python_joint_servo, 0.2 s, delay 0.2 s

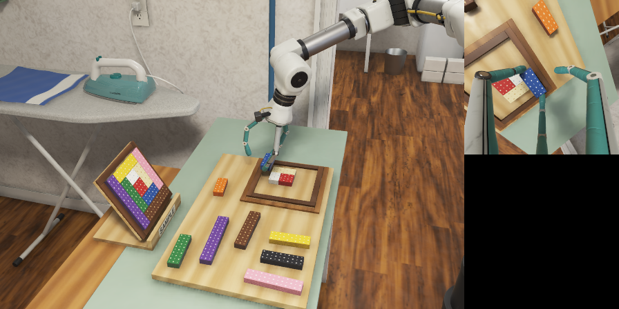R joints 62 79 -82 101 -111 58 -79, 494 -437 83, 29 -6 -96, 27 -95 14, 72, tips 0 -45 199, 33 19 199, -38 24 199. Torso joints 414. Base. Camera 421 666 801, 12 -83 -54, -99 -12 -4
arm.servo_j([1.086, 1.376, -1.436, 1.759, -1.945, 1.009, -1.375])
arm.gripper.move(0.072)
arm.move_thumb(0.000, -0.045, 0.199)
arm.move_index(0.033, 0.019, 0.199)
arm.move_middle(-0.038, 0.024, 0.199)
torso.move(0.414)
base.move(0.000, 0.000, 0.000)

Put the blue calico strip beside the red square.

arm.servo_j([1.014, 1.505, -1.457, 2.014, -2.045, 0.977, -1.255])
arm.gripper.move(0.057)
arm.move_thumb(0.000, -0.041, 0.199)
arm.move_middle(-0.034, 0.017, 0.199)
